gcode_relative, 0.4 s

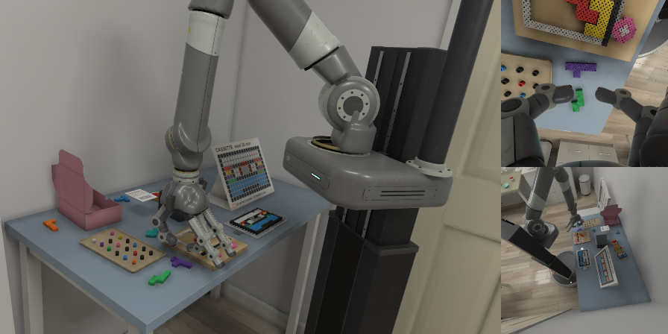R 389 -96 62, -2 2 -100, -72 70 2, 29, tips 0 -27 158, 30 123 159, 0 26 160, -30 123 158. Base. Camera 564 683 527, -37 -88 -29, -93 35 13

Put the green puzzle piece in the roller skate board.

G91 G1 X49.2 Y37.4 Z-21.2 A-0.4 B-0.1 C8.2 S29.5
M100 (index) 0.0 0.9 -0.8
M100 (ring) 0.0 1.4 -1.2
